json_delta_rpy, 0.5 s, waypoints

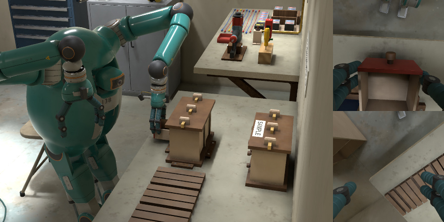R 352 -464 284, 1 0 -100, 42 91 0, 98, tips 0 -58 146, 12 56 147, -12 57 147. L 354 15 58, 0 0 -100, -18 98 -1, 82, tips 0 52 145, 12 -48 147, -12 -48 147. Base. Camera 1092 -1368 885, -41 80 -44, 90 45 -2

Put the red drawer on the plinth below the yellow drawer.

{"right": {"position": {"x": -0.1, "y": 0.2, "z": 0.2}, "thumb": {"thumb_x": 0.0, "thumb_y": -0.1, "thumb_z": 0.0}, "index": {"index_x": 0.0, "index_y": -0.1, "index_z": -0.1}, "middle": {"middle_x": 0.0, "middle_y": 0.1, "middle_z": -0.1}}, "left": {"position": {"x": 27.2, "y": 4.5, "z": -1.0}, "rotation": {"roll": 0.0, "pitch": -0.1, "yaw": 0.0}, "grip": 0.54, "thumb": {"thumb_x": 0.0, "thumb_y": -33.0, "thumb_z": -5.1}, "index": {"index_x": 0.0, "index_y": 27.2, "index_z": -3.7}, "middle": {"middle_x": 0.0, "middle_y": 26.2, "middle_z": -3.7}}, "base": {"forward": 0.0, "left": 0.1, "turn_left": 0.0}}
